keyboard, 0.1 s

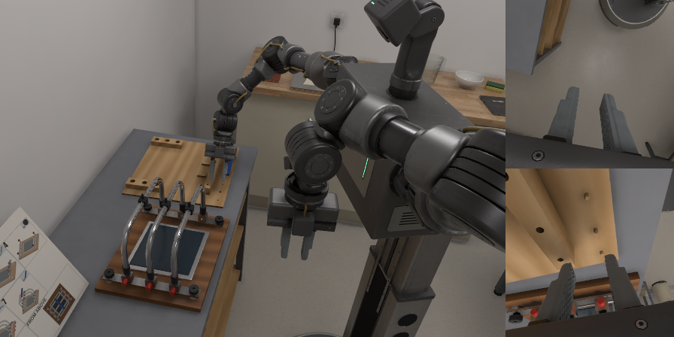R -60 983 1309, -8 88 -48, 99 1 -15, 33. L 114 567 554, 0 100 0, 100 0 -6, 24. Base. Camera 1054, 4 58 81, 100 -7 0

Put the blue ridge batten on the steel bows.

R> d5 r2 w26 i4 l1
